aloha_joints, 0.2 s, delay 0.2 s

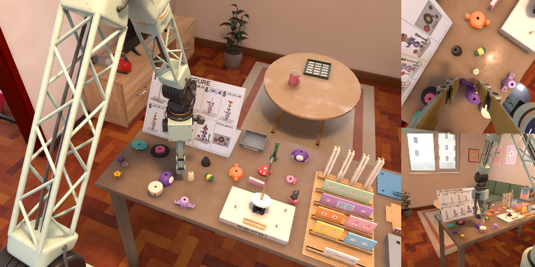R joints 5 30 126 0 24 60, 625 -53 72, 0 0 -100, -91 -42 0, 56. Torso joints 13. Camera -125 -415 956, 70 27 -66, 38 -92 3
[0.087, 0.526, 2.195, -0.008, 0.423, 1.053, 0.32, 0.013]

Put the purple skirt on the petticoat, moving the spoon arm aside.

[0.051, 0.558, 2.116, -0.009, 0.465, 0.681, 0.29, 0.013]
